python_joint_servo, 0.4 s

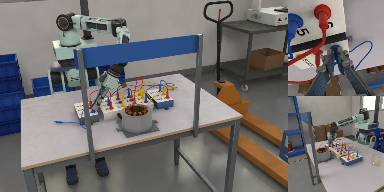R joints -54 93 -76 75 54 66 79, 600 26 879, 1 -56 -83, 100 2 0, 11. Torso joints 449. Base. Camera 1982 -203 1546, -86 31 -41, 35 94 -3
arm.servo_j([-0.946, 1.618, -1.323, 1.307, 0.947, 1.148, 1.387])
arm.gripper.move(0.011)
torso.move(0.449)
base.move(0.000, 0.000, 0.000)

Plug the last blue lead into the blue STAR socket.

arm.servo_j([-0.945, 1.624, -1.325, 1.298, 0.940, 1.152, 1.398])
arm.gripper.move(0.026)
